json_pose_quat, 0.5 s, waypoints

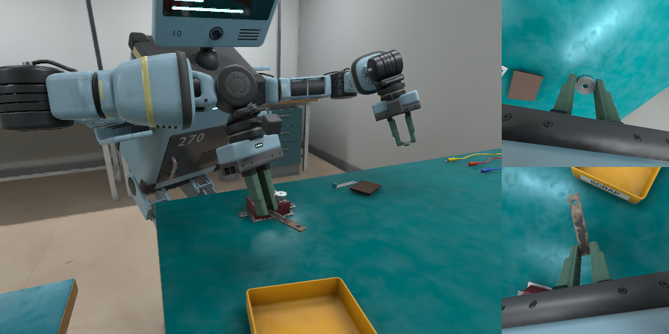R 588 -207 105, 36 0 -93, 3 -100 1, 15. L 628 309 131, 38 5 -92, 88 28 38, 26. Base. Camera 913 -550 348, -68 65 -34, 69 72 -2
{"right": {"position": [0.588, -0.207, 0.105], "rotation": [0.002, 0.983, 0.015, 0.182], "gripper": 0.015}, "left": {"position": [0.628, 0.309, 0.131], "rotation": [0.139, 0.585, 0.787, 0.136], "gripper": 0.026}, "base": [0.000, 0.000, 0.000]}

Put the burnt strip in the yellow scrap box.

{"right": {"position": [0.715, -0.300, 0.094], "rotation": [-0.036, 0.966, 0.180, 0.183], "gripper": 0.007}, "left": {"position": [0.628, 0.310, 0.131], "gripper": 0.017}}
